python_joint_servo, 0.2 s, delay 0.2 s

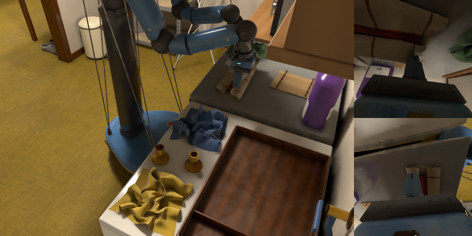R joints -10 20 93 0 -112 -80, 539 -138 924, 0 0 -100, -100 1 0, 2. L joints -22 2 109 -12 -79 20, 538 82 919, 56 0 -83, 1 100 0, 2. Torso joints 726. Base. Camera 757 -1108 1610, -33 66 -67, 89 45 0
right.servo_j([-0.169, 0.346, 1.616, -0.003, -1.961, -1.394])
right.gripper.move(0.002)
left.servo_j([-0.378, 0.032, 1.896, -0.209, -1.374, 0.356])
left.gripper.move(0.002)
torso.move(0.726)
base.move(0.000, 0.000, 0.000)

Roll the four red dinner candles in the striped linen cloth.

right.servo_j([-0.161, 0.417, 1.500, -0.004, -1.915, -1.402])
right.gripper.move(0.003)
left.servo_j([-0.334, 0.159, 1.781, -0.148, -1.493, 0.305])
left.gripper.move(0.003)
